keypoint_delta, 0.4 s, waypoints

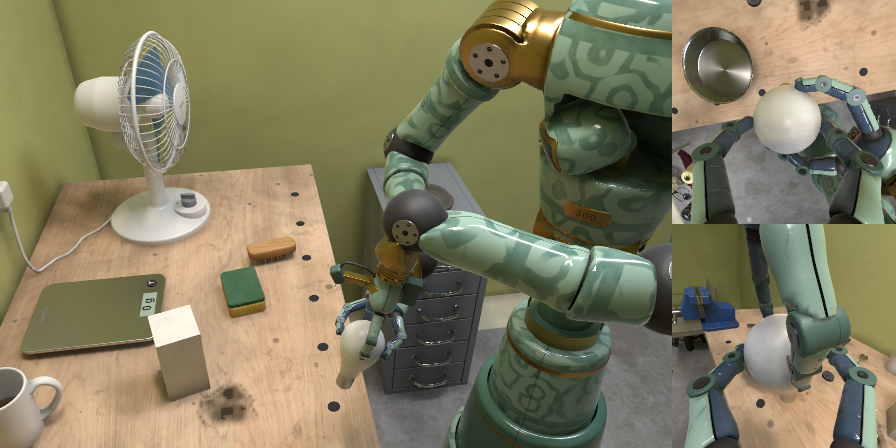R 32 523 497, -47 5 -88, -87 -23 45, 49, tips 0 -32 97, 0 28 97. L 35 511 492, -27 96 -3, 10 7 99, 49, tips 0 33 96, 0 -27 97. Camera 717, 0 57 82, 100 0 0

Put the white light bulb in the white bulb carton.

R500500500489497505511503494t500499500i500501500 L500500501499498481503501518t500485499i500520496
